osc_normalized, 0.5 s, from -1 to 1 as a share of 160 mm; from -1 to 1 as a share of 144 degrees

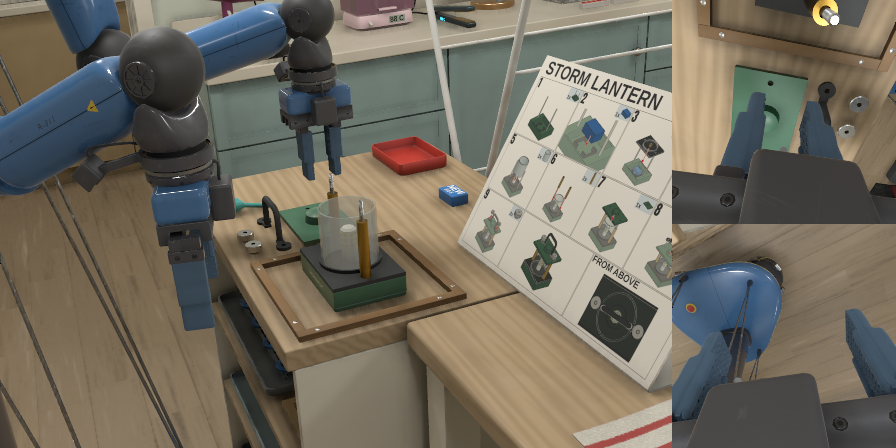R 312 -334 160, 1 0 -100, 0 -100 0, 94. L 465 76 129, 0 1 -100, -97 -26 -1, 30. Base. Camera 404 -1068 539, 6 91 -40, 99 -10 -8

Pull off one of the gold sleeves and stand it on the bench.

[0.000, 0.000, 0.000, 0.000, 0.000, 0.000, -1.00, 0.037, -0.404, 0.226, 0.000, 0.000, 0.000, 0.35, 0.000, 0.000, 0.000]
